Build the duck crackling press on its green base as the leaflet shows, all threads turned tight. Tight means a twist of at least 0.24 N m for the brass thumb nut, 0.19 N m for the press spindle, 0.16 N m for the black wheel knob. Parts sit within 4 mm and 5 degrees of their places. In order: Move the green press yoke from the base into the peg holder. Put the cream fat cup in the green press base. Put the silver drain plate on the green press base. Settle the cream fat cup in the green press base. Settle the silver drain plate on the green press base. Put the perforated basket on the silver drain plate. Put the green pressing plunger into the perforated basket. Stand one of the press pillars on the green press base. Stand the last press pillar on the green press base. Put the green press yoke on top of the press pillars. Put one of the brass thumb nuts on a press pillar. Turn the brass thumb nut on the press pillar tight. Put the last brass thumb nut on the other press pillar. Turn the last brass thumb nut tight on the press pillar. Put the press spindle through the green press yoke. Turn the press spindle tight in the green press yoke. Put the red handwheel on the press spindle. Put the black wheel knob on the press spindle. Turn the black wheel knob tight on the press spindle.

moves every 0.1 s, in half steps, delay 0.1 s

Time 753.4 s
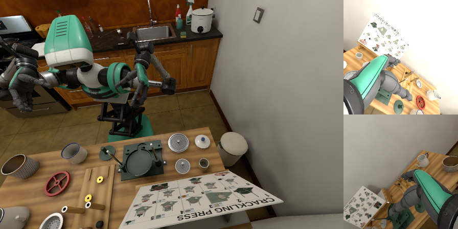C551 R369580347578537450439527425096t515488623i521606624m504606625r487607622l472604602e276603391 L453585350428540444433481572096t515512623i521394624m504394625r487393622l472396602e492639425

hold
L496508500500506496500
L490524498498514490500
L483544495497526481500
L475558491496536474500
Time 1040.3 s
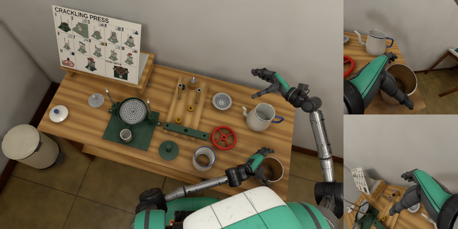C567 R582721378410542511512500599096t515488623i521606624m504606625r487607622l472604602e640732271 L607777304579556477472500404096t515527614i521377612m504377614r488377611l471381590e481754266

Lt500497502i500502502m500501501e504502498
Lr500505504l501504504
Lt500498501i500501501r500501500l500500501
Lt500498501i500501501m500501501r500505503l500504504
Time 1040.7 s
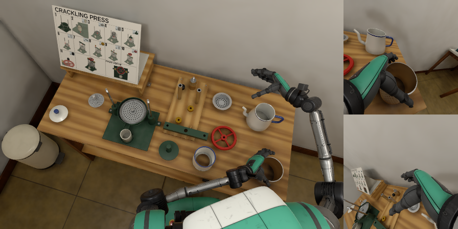C567 R582721378410542511512500599096t515488623i521606624m504606625r487607622l472604602e640732271 L608778304579557478473501404096t515522617i521381615m504379615r488378612l471382591e482754266

Lt500496502i500503502m500503502r500504503l500504504
Lt500503498i500499500m500500501r500501501l500503502
Lt500499501i500503503m500505504r500505503l500506505
Lt500494504i500508506m500510507r500509506l500509507
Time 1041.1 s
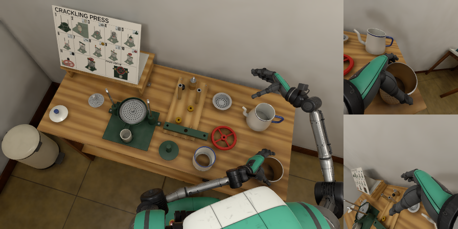C567 R582721378410542511512500599096t515488623i521606624m504606625r487607622l472604602e640732271 L608778304579557478473501404096t515520618i521383616m504381617r488383615l472387596e482754266

Lt500491505i500511507m500512507r500511506l500511507
Lt500492504i500512506m500512505r500512504l501507504
Lt500503498i500509503r500505501l500501501
Lt500484504m500502500r500503501
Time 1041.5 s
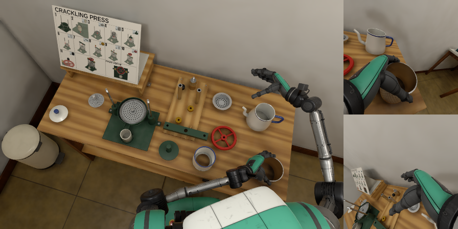C567 R582721378410542511512500599096t515488623i521606624m504606625r487607622l472604602e640732271 L608778304579557478473501404096t515516621i521391622m504392624r488393621l472398603e482754266

Lt501466505i499511503m500503500r500500501
Lt501456504i499514503m500505500r500501501
Lt500461503i499518504m500509501r500508502
Lt500466502i499523505m500514502l500501501
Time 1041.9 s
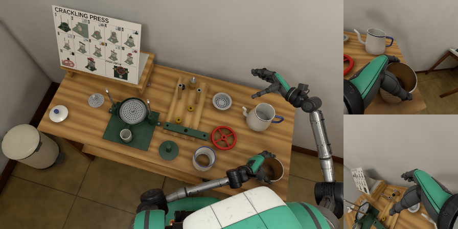C567 R582721378410542511512500599096t515488623i521606624m504606625r487607622l472604602e640732271 L608778304579557478473501404096t516509623i521390622m504390624r487391621l472396603e482754266

hold
Lr501509502
L500496500t499465502
L500472502
L494446506
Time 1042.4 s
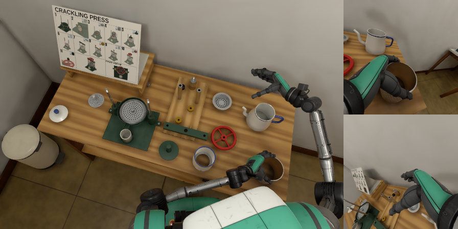C567 R582721378410542511512500599096t515488623i521606624m504606625r487607622l472604602e640732271 L608777304579557478473500404096t516510623i521390622m504390624r487392621l472397603e482754266

L464426516500496498500
L432422528500492500500
L412422536500488500500t498465501r502509502
L406426540500486500500e430484510
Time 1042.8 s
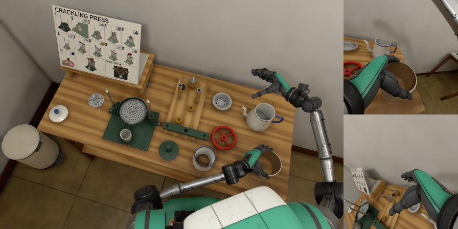C567 R582721379410542511512500599096t515488623i521606624m504606625r487607622l472604602e640732271 L599763308580557481477501403096t516510623i521390622m504390624r487391621l472397603e476753268

L402438542500484500500e428482504
L400444544500480500500e430482498
L398452544500478500500t497467501i499524505e432484490
L394460546500476500500e432484484
